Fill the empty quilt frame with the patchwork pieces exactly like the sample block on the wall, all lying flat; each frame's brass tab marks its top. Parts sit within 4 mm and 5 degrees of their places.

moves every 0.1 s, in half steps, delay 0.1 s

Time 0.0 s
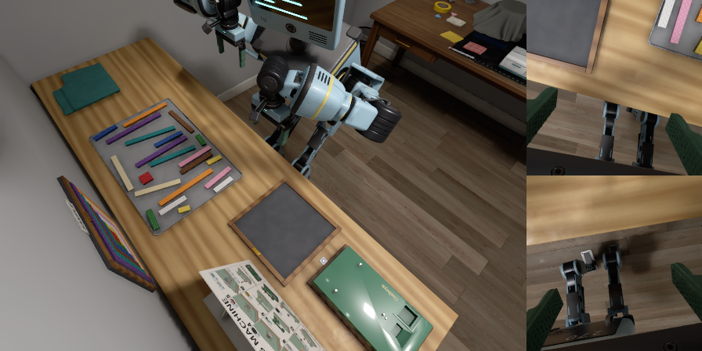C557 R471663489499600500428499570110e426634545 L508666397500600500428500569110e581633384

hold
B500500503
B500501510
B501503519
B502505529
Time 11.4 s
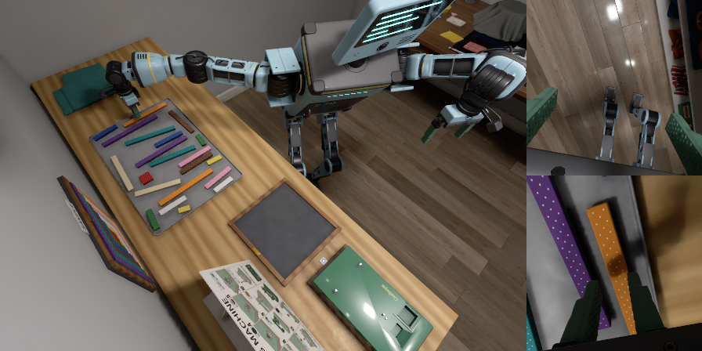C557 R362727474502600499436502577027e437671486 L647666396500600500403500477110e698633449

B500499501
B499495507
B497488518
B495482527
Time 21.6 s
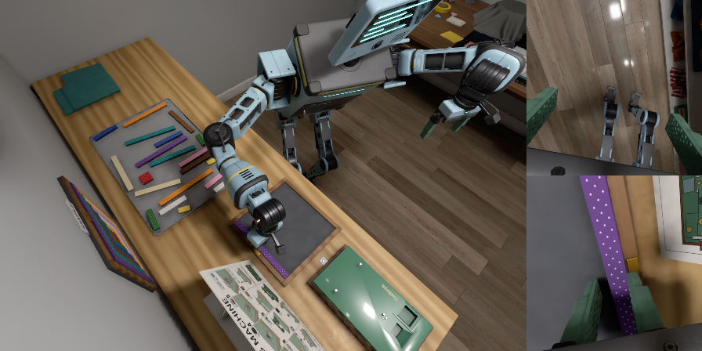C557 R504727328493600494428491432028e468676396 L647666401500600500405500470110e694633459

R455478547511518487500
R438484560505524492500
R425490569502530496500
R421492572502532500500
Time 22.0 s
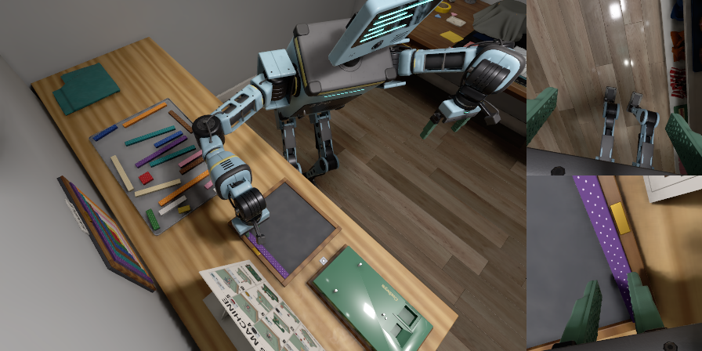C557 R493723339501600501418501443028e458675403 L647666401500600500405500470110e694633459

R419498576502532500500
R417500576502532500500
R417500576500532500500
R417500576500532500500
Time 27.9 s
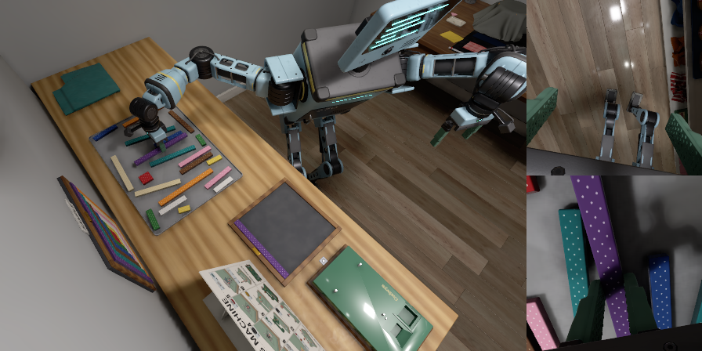C557 R401727427501600500432501573021e443669490 L653666394500600500405500470110e700633451

R571474453e498500494
R584486444
R590492440
R592496438
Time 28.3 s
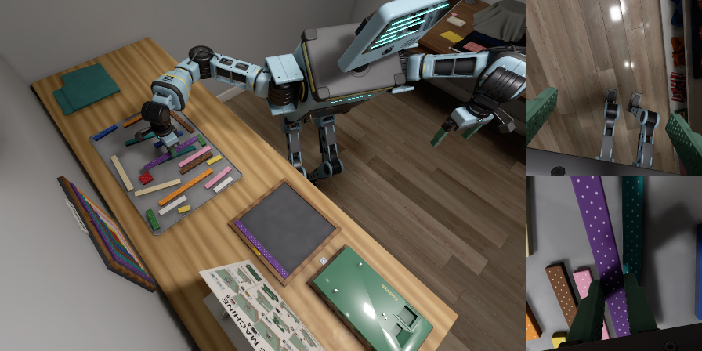C557 R416722417500600500432500573021e442668489 L653666394500600500405500470110e700633451

R592500438
R594502437500498498500e487502457
R592500440e486506445
R592500440e486510443
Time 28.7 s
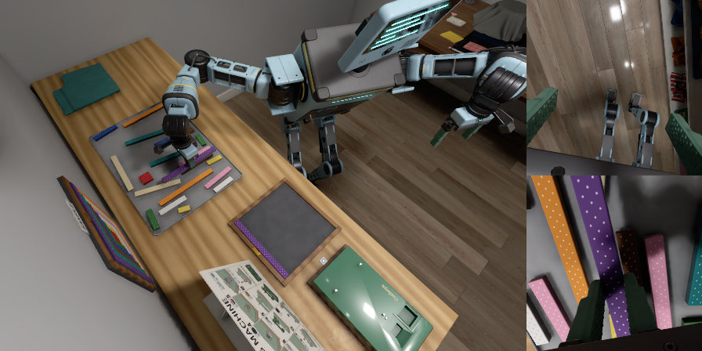C557 R436722403500600500431500573021e440667481 L653666394500600500405500470110e700633451

R594500439
R592502440
R594502439
R594500439
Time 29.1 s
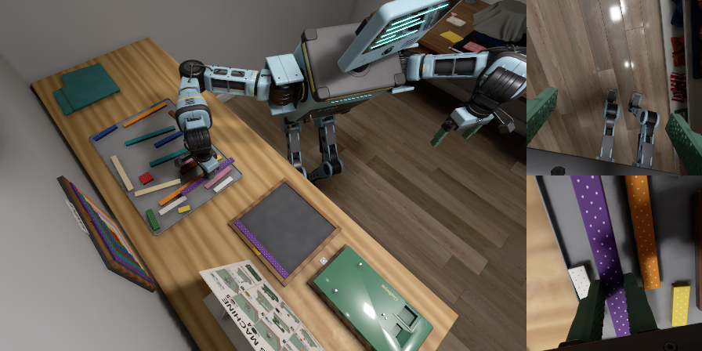C557 R458722388500600500431500573021e437668462 L653666394500600500405500470110e700633451

R592500440
R594500439
R594500439
R592502440
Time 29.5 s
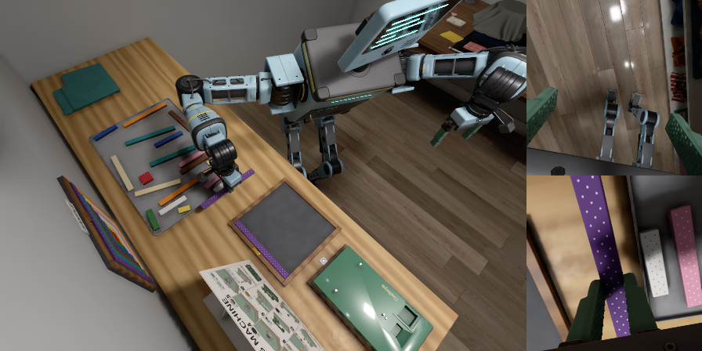C557 R475722377500600500431500573021e438669446 L653666394500600500405500470110e700633451

R592502440
R590500440
R592500440500498498500
R594500439e552508406
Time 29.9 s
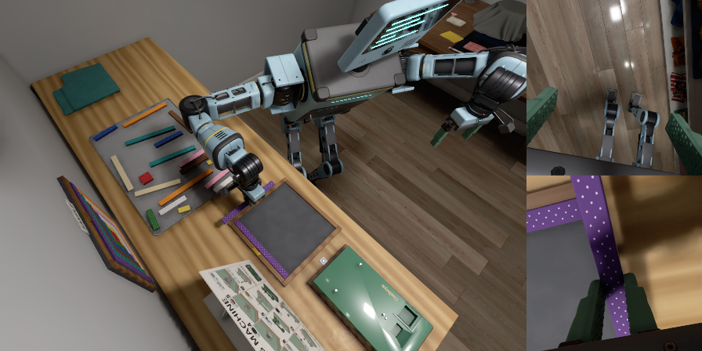C557 R495722364500600500431500573021e444672424 L653666394500600500405500470110e700633451

R592500442
R592498442
R590502442
R592504440
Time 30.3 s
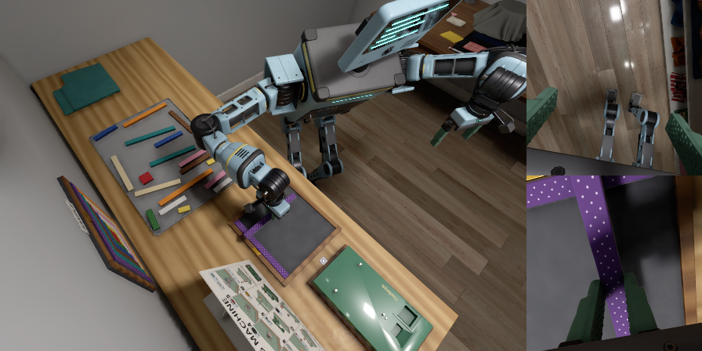C557 R515722351501600500431500572021e457674404 L653666394500600500405500470110e700633451

R592508440500500500500
R594510441e588504436
R590514444e588500444
R577516451
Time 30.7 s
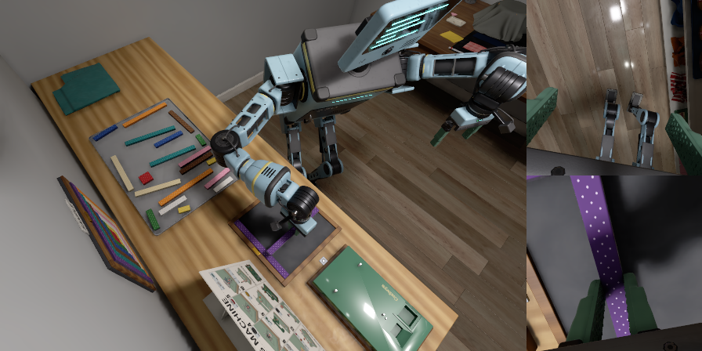C557 R534723338500600501431499572021e475676389 L653666394500600500405500470110e700633451

R557518460
R536516475
R521512487
R508506493
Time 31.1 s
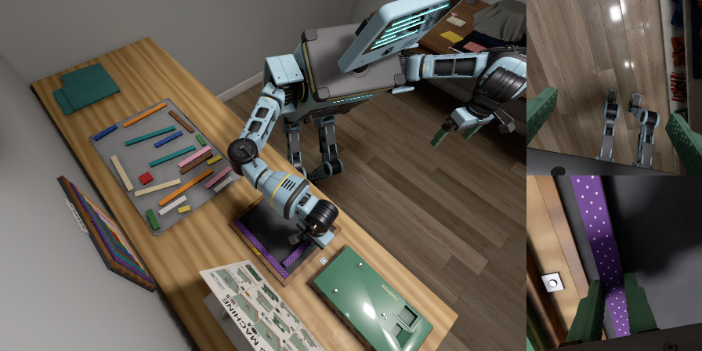C557 R546727330500600501431500572021e489677382 L653666394500600500405500470110e700633451

hold
hold
hold
R498508500
R496514498
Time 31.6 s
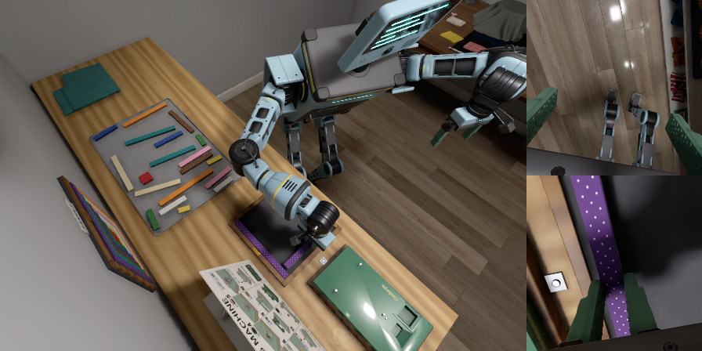C557 R546728329501600500431500572021e490678381 L653666394500600500405500470110e700633451

R496514496
R498512496498498502500
R500514498
R500514500
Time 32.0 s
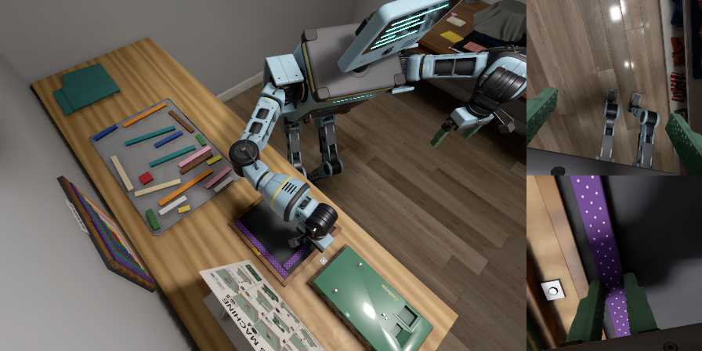C557 R545731329500600500430500572021e490679381 L653666394500600500405500470110e700633451

R500510500
hold
hold
R500502500500502500510
R500502500500502500507
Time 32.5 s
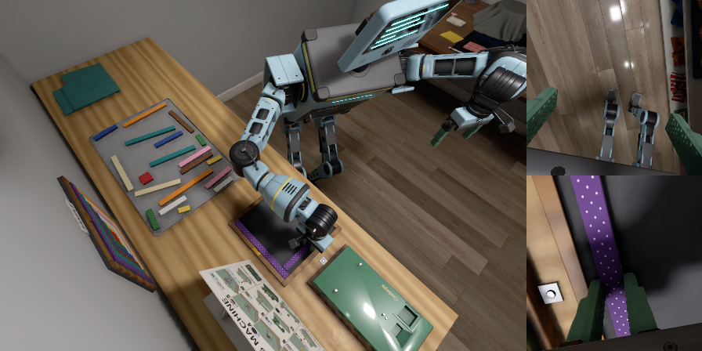C557 R545732329500600500430500572021e490680381 L653666394500600500405500470110e700633451

R500502500500500500500
hold
R500496500494500494500
R500490502483500483500
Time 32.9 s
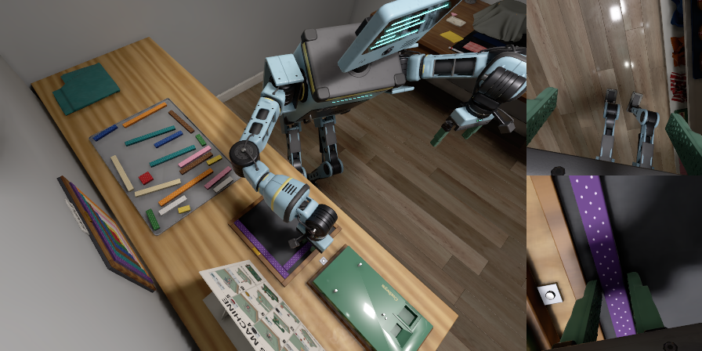C557 R545732329500600500430500572028e490680381 L653666394500600500405500470110e700633451

R504488498478500477500
R511494487483500481500
R517498481489500489500
R515502485
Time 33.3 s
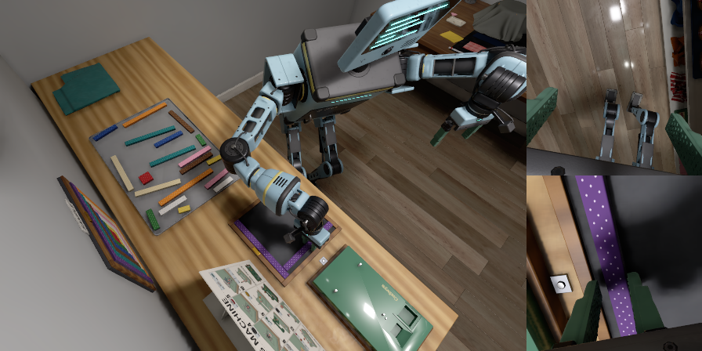C557 R547731327513598486432519570028e482681385 L653666394500600500405500470110e700633451

R509500491
hold
hold
hold
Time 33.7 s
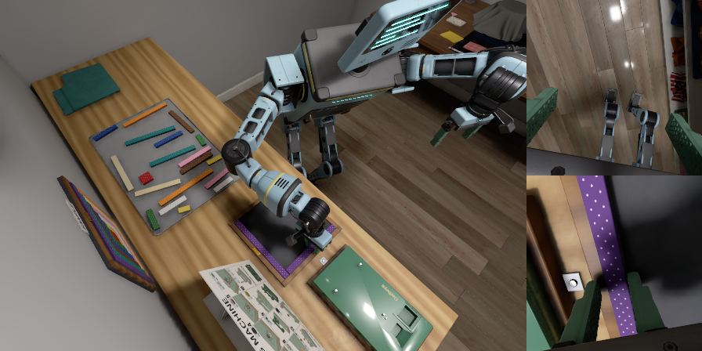C557 R548731326514598485432521570028e484681384 L653666394500600500405500470110e700633451

R493490509509500507500
R483480517515500513500
R471474520517500517500e510474493
R458476525517500515500
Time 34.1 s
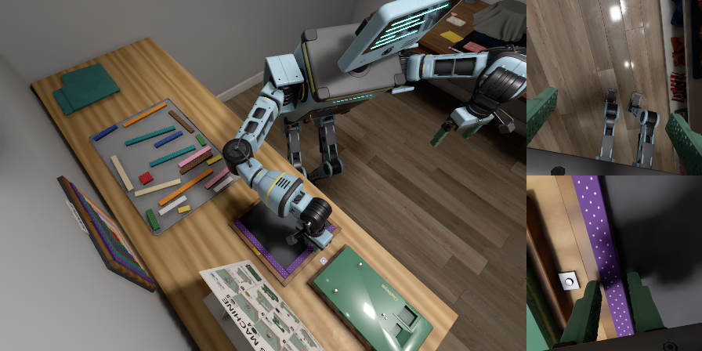C557 R547729328509599490431513571028e485680384 L653666394500600500405500470110e700633451

R440480530513500511500
R422486537506500506500
R409490542
R403494547
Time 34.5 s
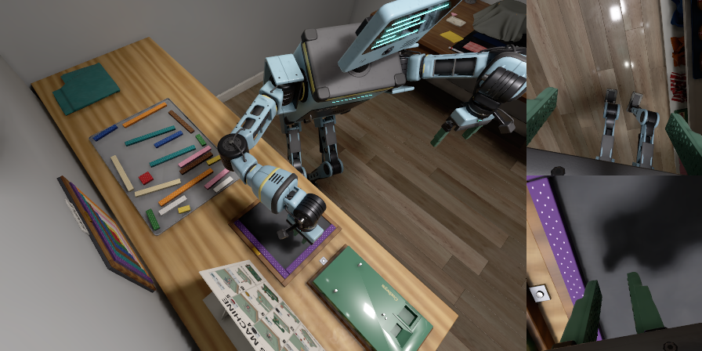C557 R535724334501600499431502572028e479676387 L653666394500600500405500470110e700633451

R403498547
R403500547
R403500547502502502500
R401500547
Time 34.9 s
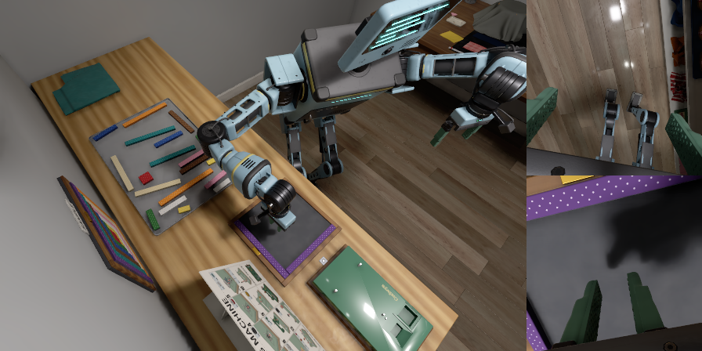C557 R514724344501600499431502572028e461676400 L653666394500600500405500470110e700633451

R403500547
R401500547500500500500
R403498547
R403498547
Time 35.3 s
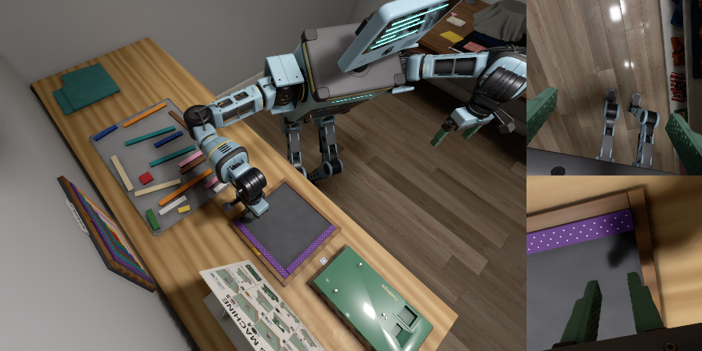C557 R493724355501600500431501572028e448674417 L653666394500600500405500470110e700633451

R403500547
R401500545
R401500547500502500500e475492578
R401500547
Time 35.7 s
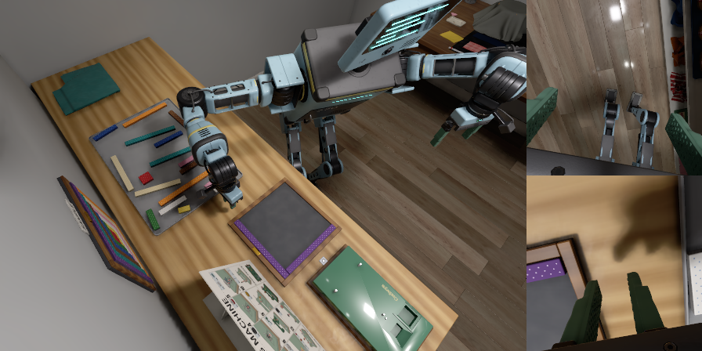C557 R469723366501600500431501573028e439670439 L653666394500600500405500470110e700633451

R403502547
R403504547
R403508547e494496561
R405512547500500502500
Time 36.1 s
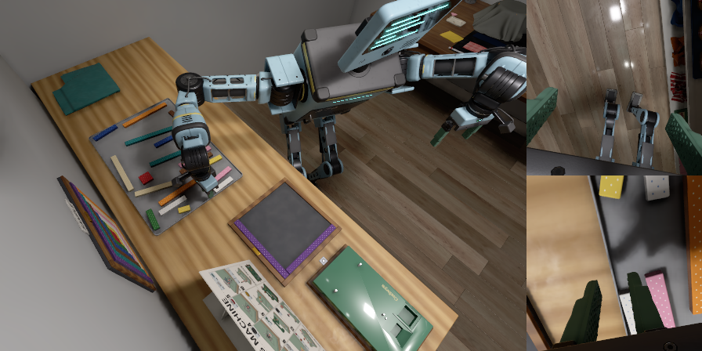C557 R449724377502600500432501573028e437668454 L653666394500600500405500470110e700633451

R419514540
R436516530
R459514519
R479510511
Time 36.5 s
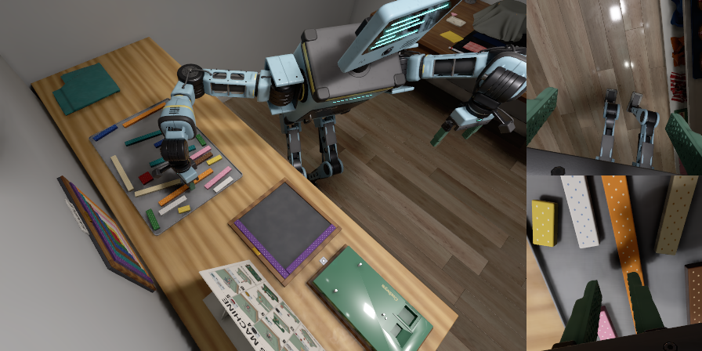C557 R433727385501600499432501573028e437668461 L653666394500600500405500470110e700633451

R490506505
hold
hold
hold
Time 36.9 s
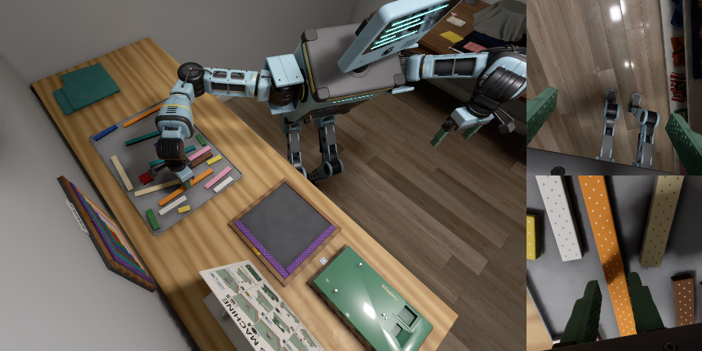C557 R431728386501600500432501573028e437667462 L653666394500600500405500470110e700633451

R500512502
R500522502
R498524502
R500522500
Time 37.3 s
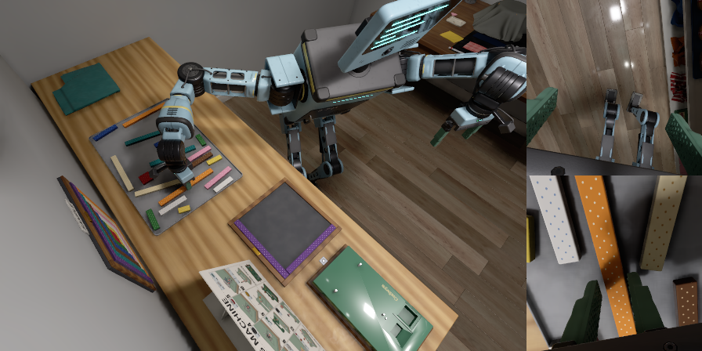C557 R431731386501600500432501573028e437667462 L653666394500600500405500470110e700633451

R500512500
R500504500
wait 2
R500500500500502500487
hold
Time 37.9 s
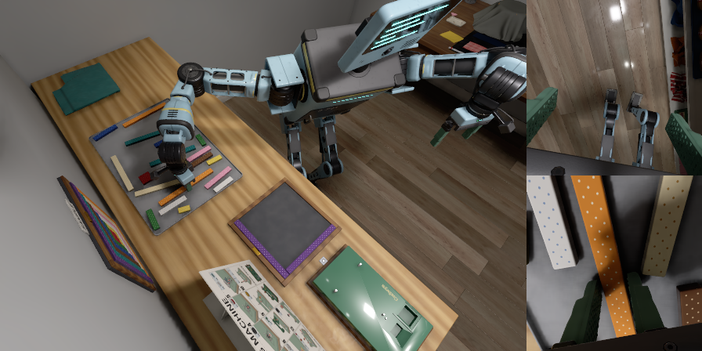C557 R431734386501600500432501573028e437667461 L653666394500600500405500470110e700633451

hold
hold
hold
hold
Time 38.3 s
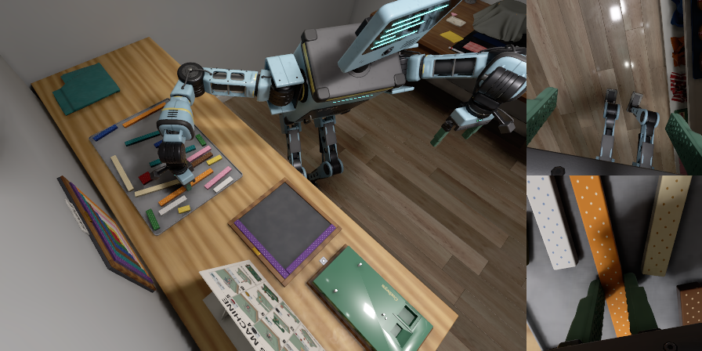C557 R431734386501600500432501574021e437667461 L653666394500600500405500470110e700633451

hold
R500500500500500500492
R500490500e500504502
R500474500e500504502
R510462499500496500500e500500502
R526458496500490500500e500496498
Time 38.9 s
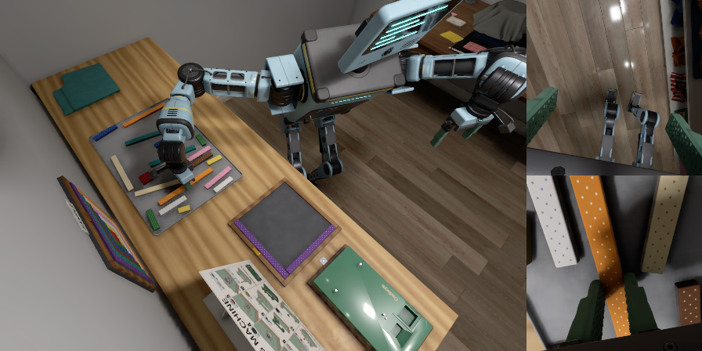C557 R431730386501600500432501573021e437668462 L653666394500600500405500470110e700634451

R546462493500482500500e499498492
R565470490502474500500e499502488
R579480487502466500500e499506482
R589490484500462500500
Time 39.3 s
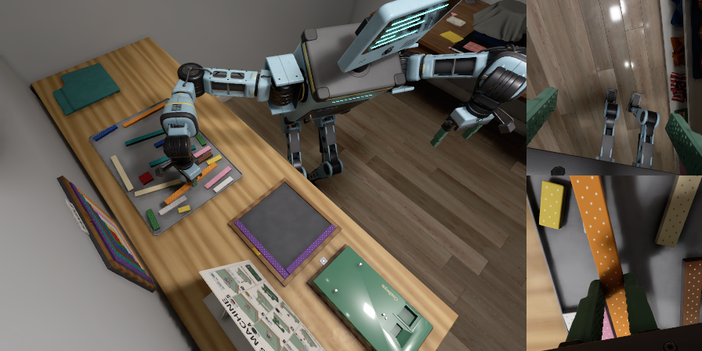C557 R442723384501600500422500562021e437668459 L653666394500600500405500470110e700633451

R595494483500462500500
R595498485500462500500
R595500485500462498500
R595500483500462498500
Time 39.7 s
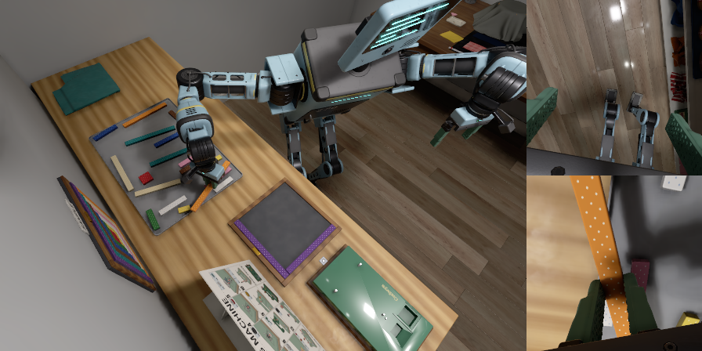C557 R462722381500600500407500537021e437668452 L653666394500600500405500470110e700633451

R597500483500462500500
R597502485500462500500
R595500485500462500500
R595500485500460500500
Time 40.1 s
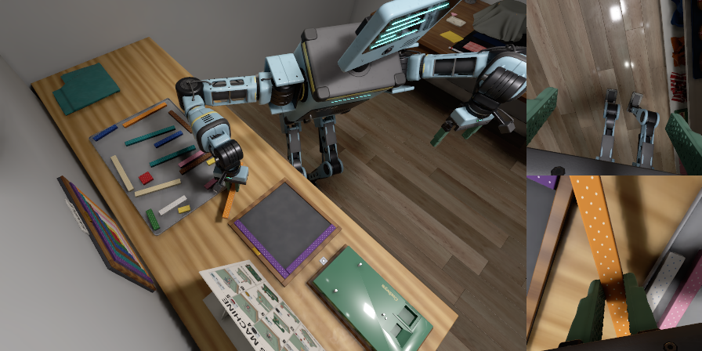C557 R480722378500600500401500513021e438669442 L653666394500600500405500470110e700633451

R595500485500462498500
R595500485500462498500
R593500486500462500500
R595500485500462500500
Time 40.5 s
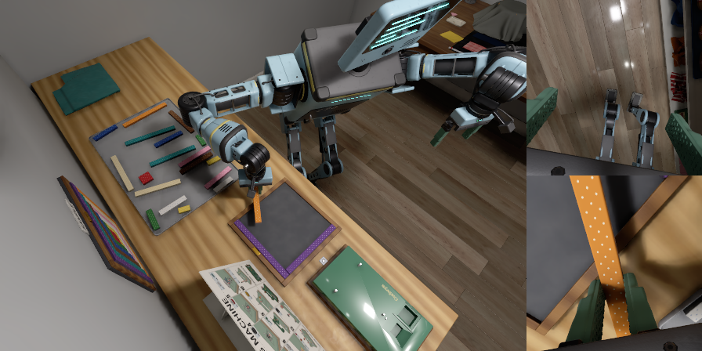C557 R500722374500600500401500484021e444672425 L653666394500600500405500470110e700633451

R595502485500462498500e549508421
R595504485500462498500e555504422
R595506485500462500500
R595512485500462500500
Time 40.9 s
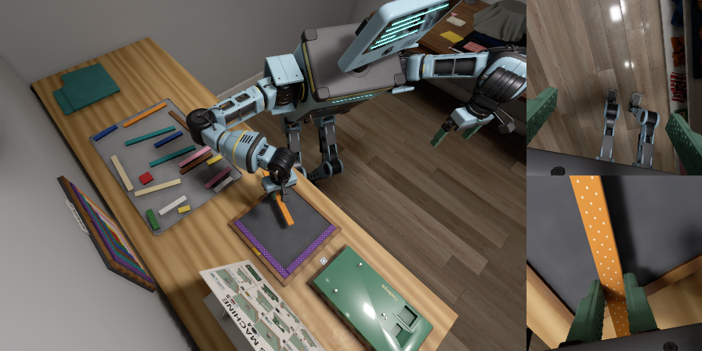C557 R520722371500600500410501457021e454674408 L653666394500600500405500470110e700633451

R585516486500464500500
R571518489498470498500
R552516492498480498500
R530514496500488500500
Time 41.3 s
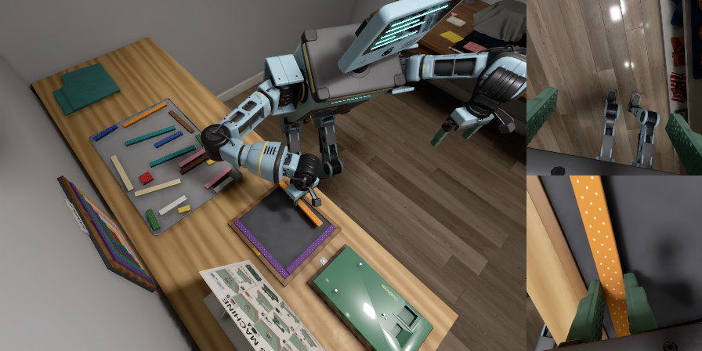C557 R539725368500600500424500435021e467677394 L653666394500600500405500470110e700634451

R514510497500494500500
hold
hold
hold
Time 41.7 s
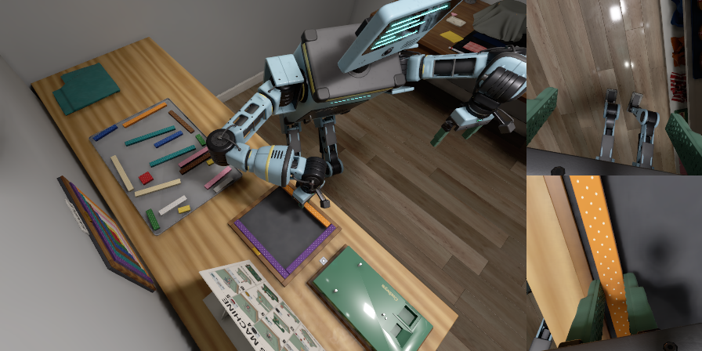C557 R543727367500600500428500431021e471678392 L653666394500600500405500470110e700634451

R498510500502500502500
R498518500504500502500
R500518498
R502512498500500498500
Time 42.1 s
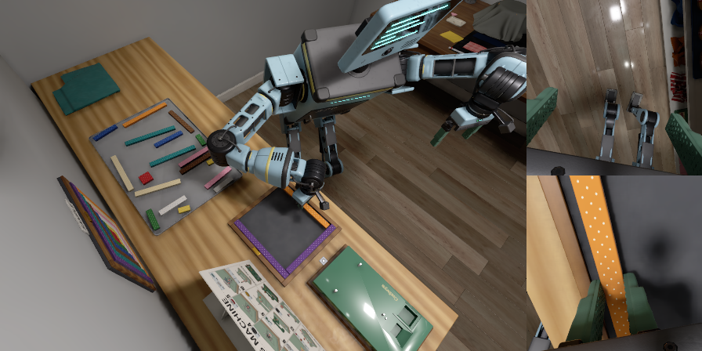C557 R542730367499600502428501431021e471679392 L653666394500600500405500470110e700634451

R502512500498500498500
R500514500
R500512500
hold
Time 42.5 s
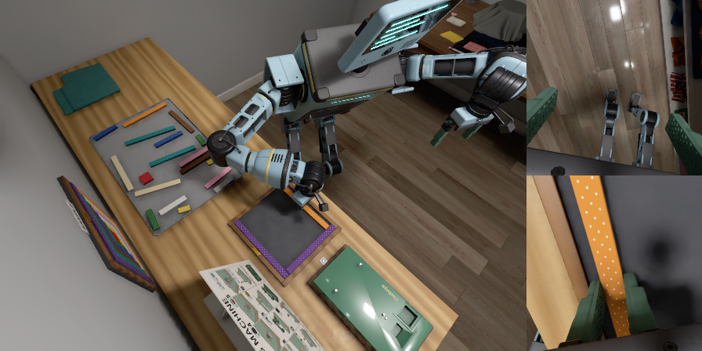C557 R543732367500600501428501431021e471680392 L653666394500600500405500470110e700634451

hold
R500502500500500500510
R500502500500500500507
hold
hold
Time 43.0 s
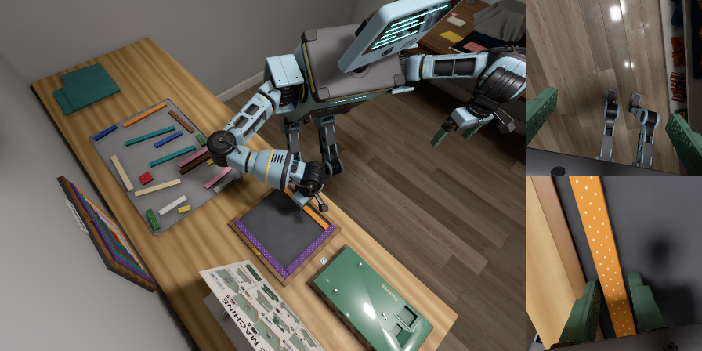C557 R543733367500600501428501431028e471681392 L653666394500600500405500470110e700634451

R500496500506500494500
R498490500517500483500
R502488504521500479500
R513494513517500483500
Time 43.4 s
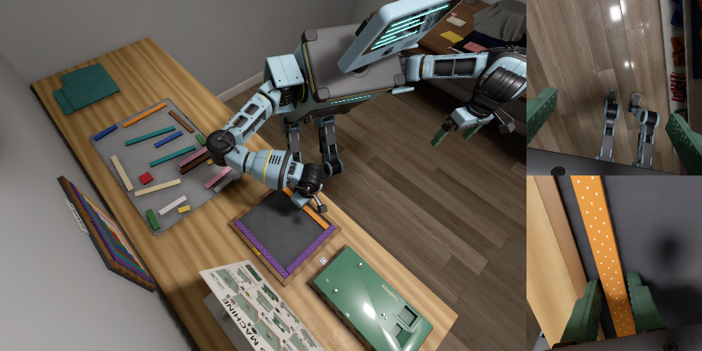C557 R543732367506600507428509431028e469681393 L653666394500600500405500470110e700634451

R517498517509500489500e498498502
R515500513504500496500
R509500507
hold
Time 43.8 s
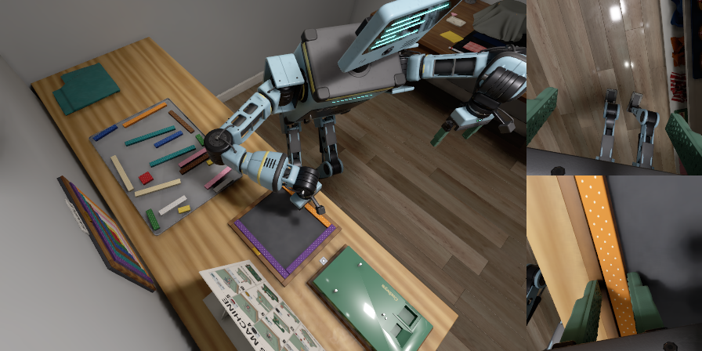C557 R546731370515598515430521432028e469681394 L653666394500600500405500470110e700633451

hold
hold
R493488492492500507500
R483474487485500515500
